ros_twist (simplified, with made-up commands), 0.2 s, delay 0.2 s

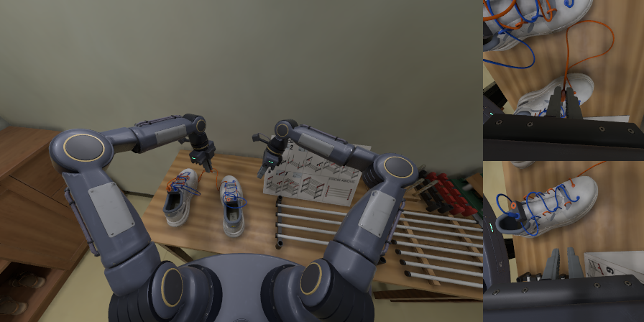R 467 -81 977, -22 36 -91, 94 -18 -30, 13. L 504 148 967, -14 -11 -98, 90 -44 -8, 8. Base. Head 0 49. Camera 52 0 1537, 66 0 -75, 0 -100 0

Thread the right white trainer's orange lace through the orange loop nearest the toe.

right_twist: {linear: {x: -0.004, y: 0.011, z: -0.070}, angular: {x: 0.00, y: 0.00, z: 0.00}}
right_gripper: {position: 0.013}
left_twist: {linear: {x: -0.023, y: -0.106, z: -0.080}, angular: {x: 0.47, y: 0.20, z: 0.34}}
left_gripper: {position: 0.000}
cmd_vel: {linear: {x: 0.000, y: 0.000}, angular: {z: 0.00}}
head: {pan: 0.00, tilt: 0.00}
